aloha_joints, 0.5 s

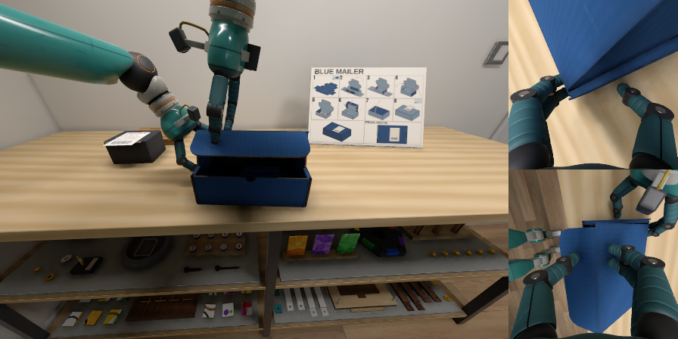R joints 99 27 -78 72 100 -76 66, 501 62 160, 1 21 -98, 100 -2 0, 40, tips 0 -29 146, 12 28 146, -12 28 147. L joints 80 39 -78 50 119 -62 -19, 606 118 46, 4 -51 -86, -81 49 -33, 70, tips 0 44 145, 12 -43 147, -12 -43 147. Torso joints 486. Base. Head 0 30. Camera 199 0 248, 87 0 -50, 0 -100 0
[1.394, 0.682, -1.353, 0.878, 2.068, -1.091, -0.329, 0.56, 0.000, 0.044, 0.145, 0.012, -0.043, 0.147, -0.012, -0.043, 0.147, 1.727, 0.472, -1.362, 1.265, 1.750, -1.322, 1.150, 0.32, 0.000, -0.029, 0.146, 0.012, 0.028, 0.146, -0.012, 0.028, 0.147, 0.486, 0.000, 0.000, 0.000, -0.002, 0.519]

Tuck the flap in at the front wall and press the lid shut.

[1.392, 0.702, -1.354, 0.917, 2.062, -1.080, -0.311, 0.56, 0.000, 0.045, 0.145, 0.012, -0.043, 0.147, -0.012, -0.043, 0.146, 1.757, 0.544, -1.467, 1.532, 1.475, -1.146, 1.400, 0.32, 0.000, -0.028, 0.146, 0.012, 0.029, 0.146, -0.012, 0.028, 0.146, 0.485, 0.000, 0.000, 0.000, -0.002, 0.519]
